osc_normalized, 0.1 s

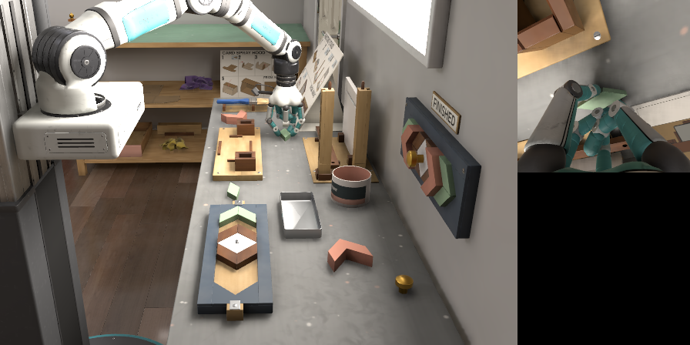R 538 509 18, 0 0 -100, 96 27 0, 28, tips 0 -22 147, -21 7 87, 12 18 147, -13 19 147, 15 5 112. Base. Camera 437 -1163 622, 1 91 -41, 100 -1 0

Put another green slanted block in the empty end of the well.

[0.000, 0.000, 0.027, 0.000, 0.000, 0.000, 0.84, 0.000, 0.000, 0.000, 0.000, 0.000, 0.000, 0.010, -0.001, 0.000, 0.000, 0.000, 0.000, -0.006, -0.001, 0.009, 0.000, 0.000, 0.000]
